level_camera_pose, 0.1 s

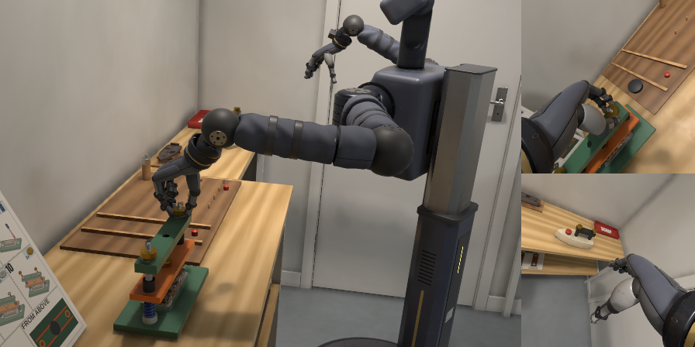R 238 341 2042, 0 100 0, -77 0 63, 96, tips 15 -12 123, 21 106 124, 4 106 125, -13 107 122, -28 104 102. L -143 461 1051, 0 100 0, 88 1 -47, 17, tips 23 -29 124, 26 -65 126, 6 -58 123, -10 -41 57, -22 -40 52. Base. Camera 621, 2 33 94, 100 -6 0
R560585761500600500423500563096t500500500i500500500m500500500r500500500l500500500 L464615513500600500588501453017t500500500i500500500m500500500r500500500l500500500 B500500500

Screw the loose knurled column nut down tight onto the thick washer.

L464615513500600500580500440002t488472489i495522492m500506497r500499499l500499499
